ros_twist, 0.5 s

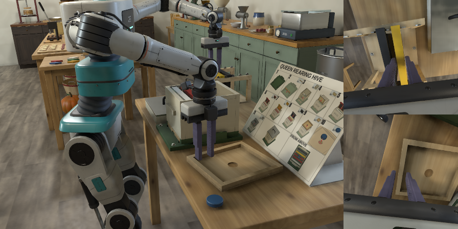R 423 -382 74, 0 0 -100, 86 51 0, 30. L 485 355 153, 0 1 -100, -94 -34 0, 27. Base. Camera 413 -1253 529, -9 93 -35, 100 8 -4

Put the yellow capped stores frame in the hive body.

right_twist: {linear: {x: 0.000, y: 0.000, z: 0.000}, angular: {x: 0.00, y: 0.00, z: 0.00}}
right_gripper: {position: 0.030}
left_twist: {linear: {x: 0.000, y: 0.000, z: -0.001}, angular: {x: 0.00, y: 0.00, z: 0.00}}
left_gripper: {position: 0.000}
cmd_vel: {linear: {x: 0.000, y: 0.000}, angular: {z: 0.000}}
